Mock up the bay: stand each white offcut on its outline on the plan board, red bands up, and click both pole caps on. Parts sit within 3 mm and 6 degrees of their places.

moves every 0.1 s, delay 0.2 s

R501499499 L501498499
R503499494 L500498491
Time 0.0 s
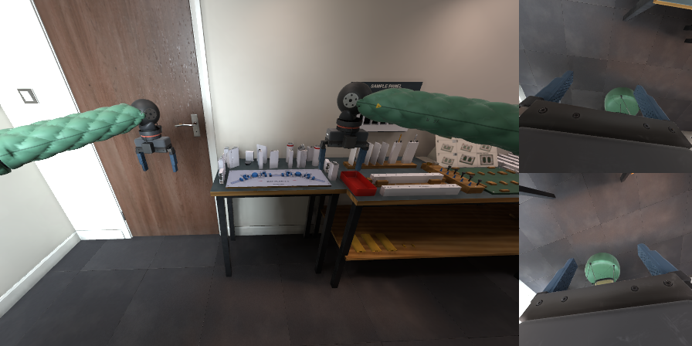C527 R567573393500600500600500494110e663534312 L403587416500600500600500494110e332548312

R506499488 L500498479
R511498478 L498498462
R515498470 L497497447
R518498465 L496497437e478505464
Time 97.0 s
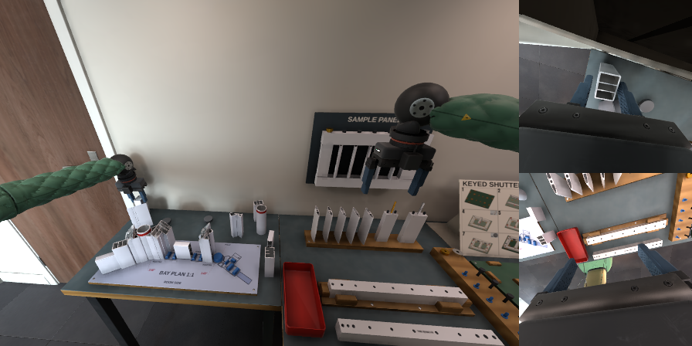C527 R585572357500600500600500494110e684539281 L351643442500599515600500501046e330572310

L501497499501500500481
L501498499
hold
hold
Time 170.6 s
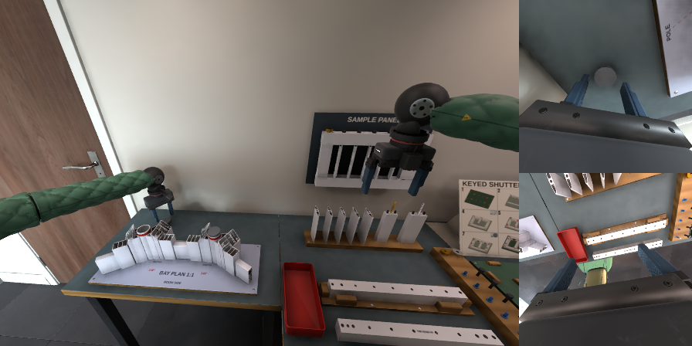C527 R585572356500600500600500494110e684539281 L387654426500600499431500427057e332576313

L501513499
L501509499
hold
hold
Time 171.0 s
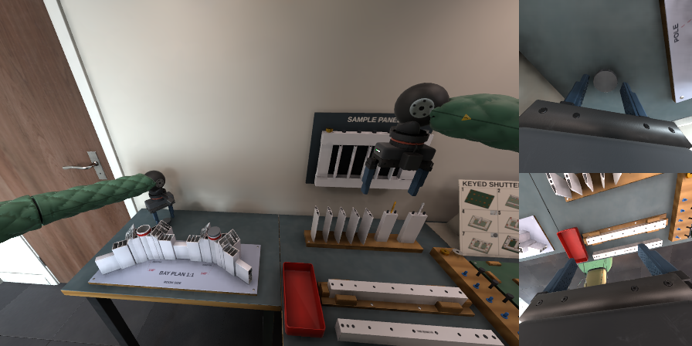C527 R585572356500600500600500494110e684539281 L387659426500600500431500427057e333578314

L500498499500500500460
L500498499500500500460
L501499499500500500460
L501499499500500500490
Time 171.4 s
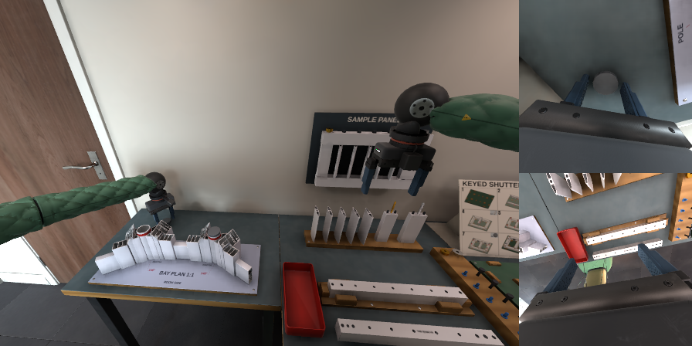C527 R585572356500600500600500494110e684539281 L387660426500600500431500427051e333578314

L500498499500500500490
L500498499500500500490
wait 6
L501498499
hold
hold
hold
L500484498
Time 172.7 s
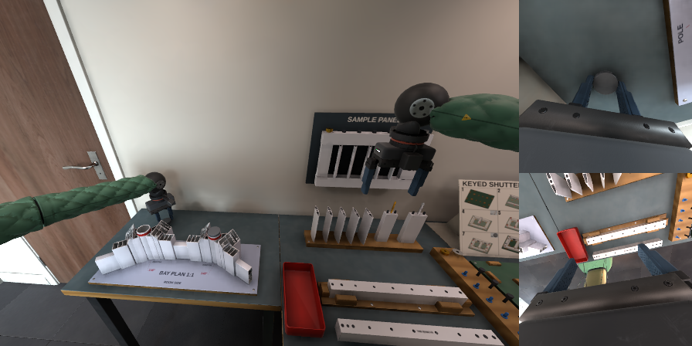C527 R585572356500600500600500494110e684539281 L387660426500600500431500427042e333578314

L501468497e501490503
L502453493e497484498
L503444487e495481496
L504442477
L505444469
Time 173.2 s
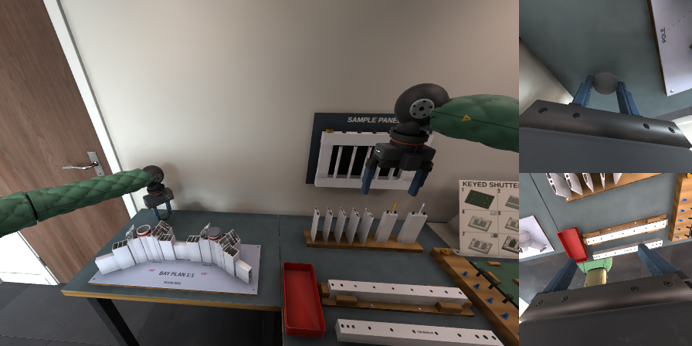C527 R585572356500600500600500494110e684539281 L388649424500600500431500427042e331574312

L507452459
L509460450
L510471443e483492470
L510481440e485493471
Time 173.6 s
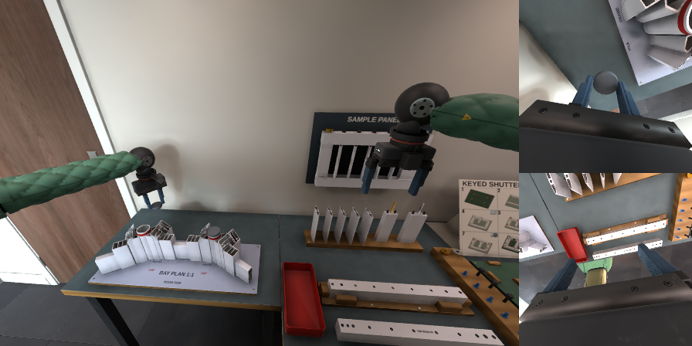C527 R585572356500600500600500494110e684539281 L390626412500600501431500427042e324566302

L510492443
L509500452
L506502467
L504503480
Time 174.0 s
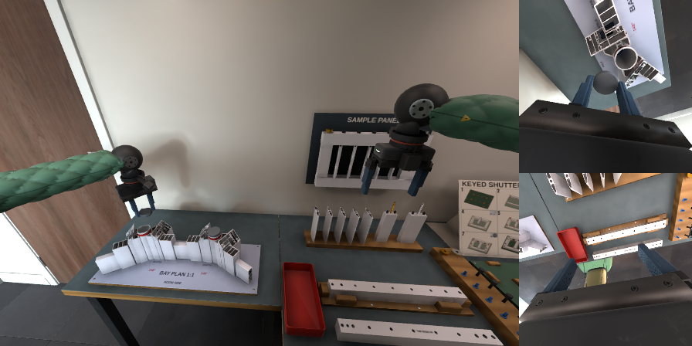C527 R585572357500600500600500494110e684539282 L394617388500600501431501427042e317564287

L502502491
hold
hold
hold
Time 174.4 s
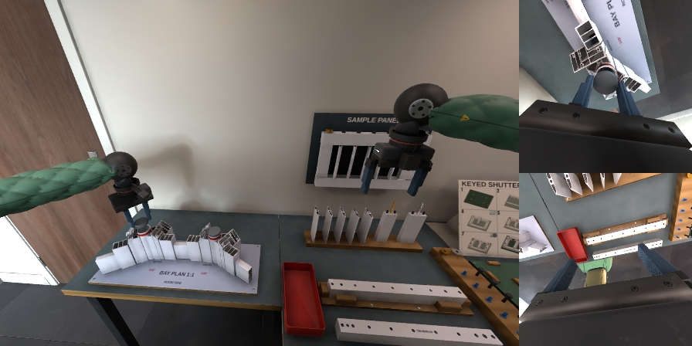C527 R585572357500600500600500494110e684539282 L396619379500600500431500427042e314564281

L500506499
L500513499
L500512500
L500507500
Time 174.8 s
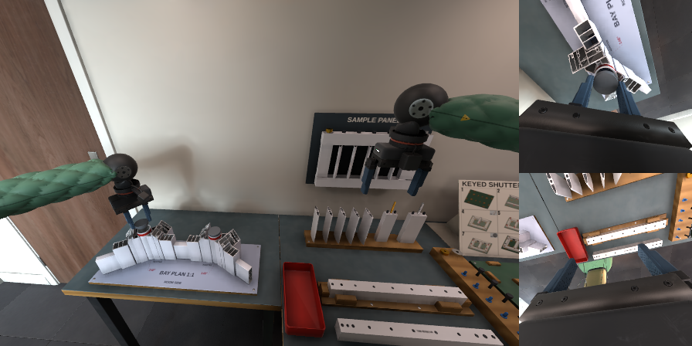C527 R585572357500600500600500494110e684539282 L395622379500600500431500427042e314565281

L501506499
L501506498
L501506499
L501508499
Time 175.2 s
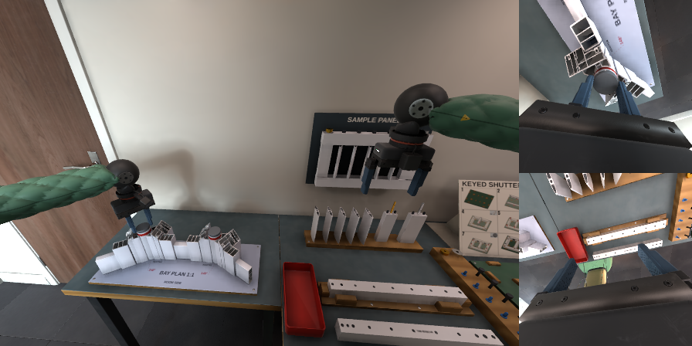C527 R585572357500600500600500494110e684539282 L395625379500600500431500427042e314566281

L500511499
L500514499
L500514499
L500512499
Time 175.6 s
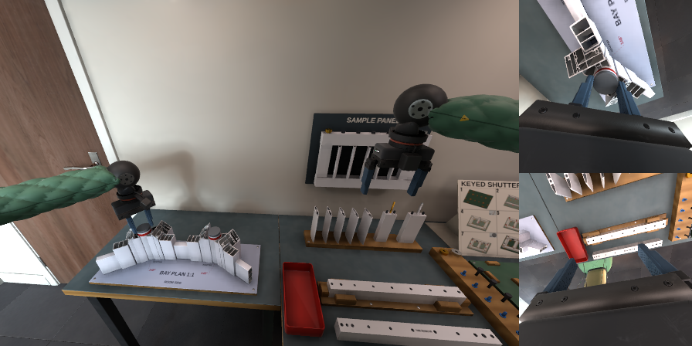C527 R585572357500600500600500494110e684539282 L395626380500600501431500427042e314566282

L500505499
L500499499
L500495499500500500500
L500493498
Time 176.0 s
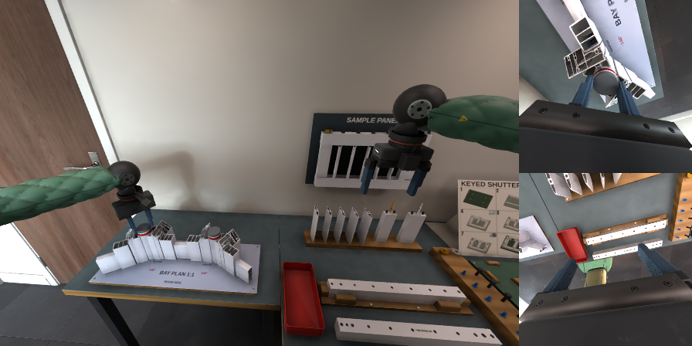C527 R585573358500600500600500494110e684539283 L395626379500600500431500427042e314566282

L501492497
hold
L501497499
hold
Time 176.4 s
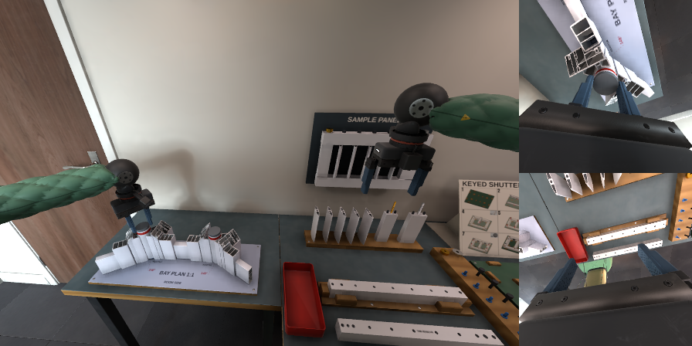C527 R585572357500600500600500494110e684539281 L395624378500600500431500427042e314566281

hold
hold
L500500499
L500502498500500500510
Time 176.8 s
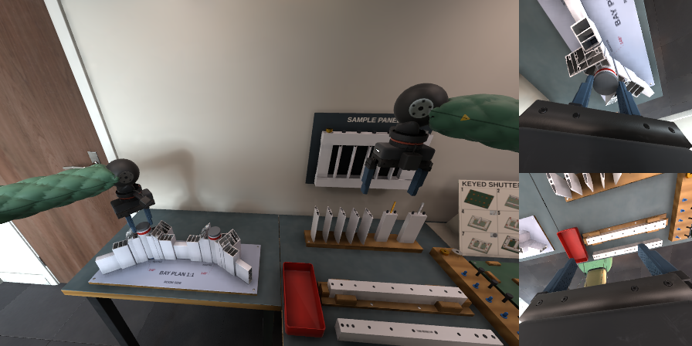C527 R585572357500600500600500494110e684539282 L395624379500600500431500427042e314566281

hold
L501499499
hold
hold
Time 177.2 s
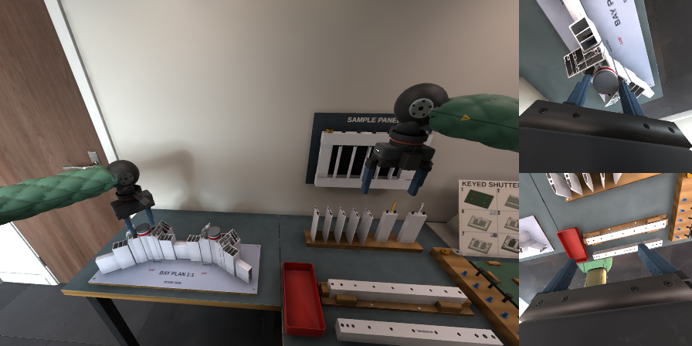C527 R585572357500600500600500494110e684539282 L395625379500600500431500427052e314566281

hold
L501486498e502494506
L500471495500500500518
L499460481
L499457464
L498464454
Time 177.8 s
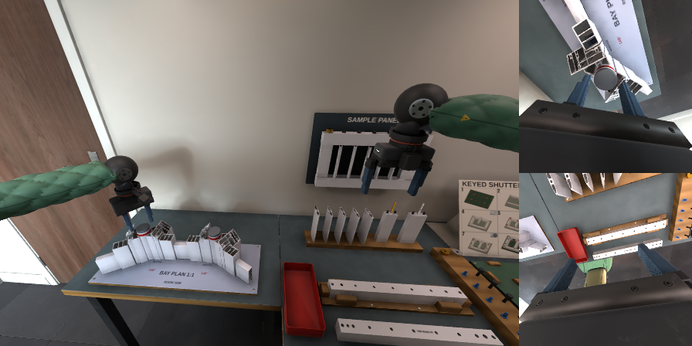C527 R585572357500600500600500494110e684539281 L395620378500600500431500427052e314564281

L497477454
L498489465
L499498479
L500501491
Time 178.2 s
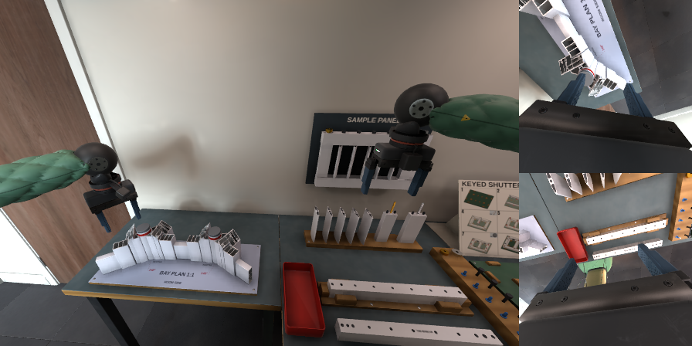C527 R585572357500600500600500494110e684539282 L394606361500600501431500427070e310562267

L501500497
hold
hold
hold
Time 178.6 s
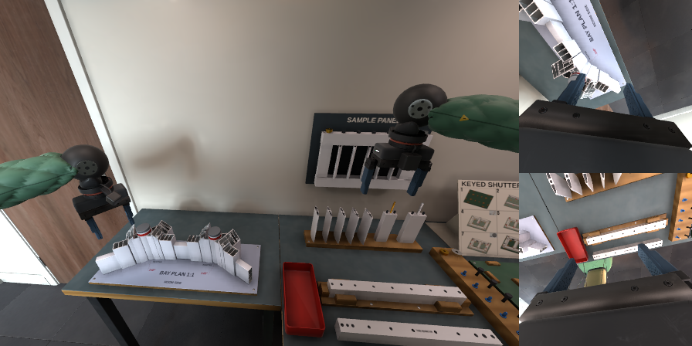C527 R585572357500600500600500494110e684539282 L394606356500600500431500427070e309562263

hold
hold
hold
hold
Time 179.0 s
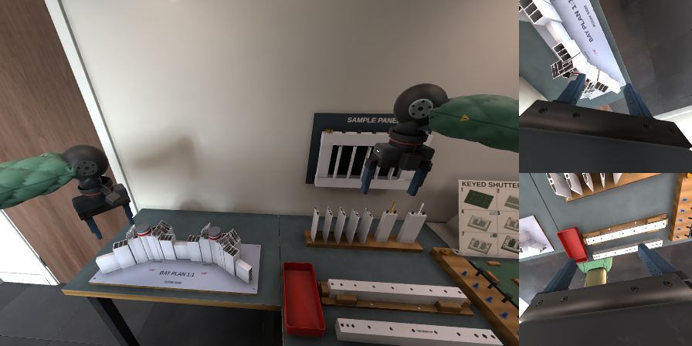C527 R585572357500600500600500494110e684539282 L394606356500600500431500427070e309562263

hold
hold
hold
hold
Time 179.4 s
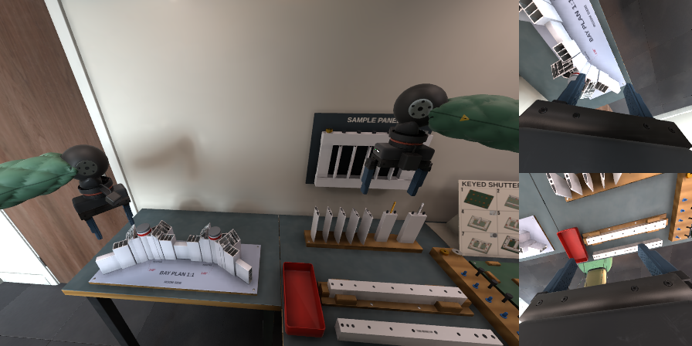C527 R585572357500600500600500494110e684539282 L394606356500600500431500427070e309562263

hold
hold
hold
hold
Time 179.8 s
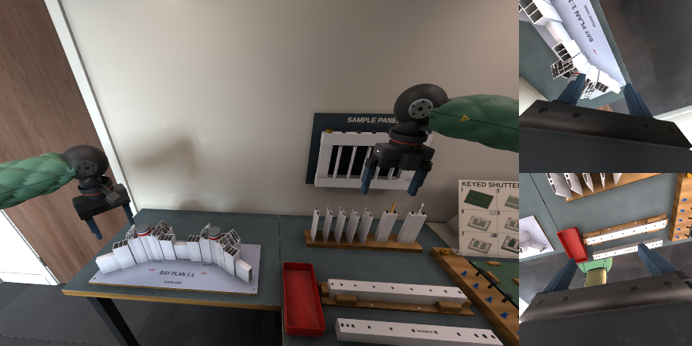C527 R585572357500600500600500494110e684539282 L394606356500600500431500427070e309562263

done
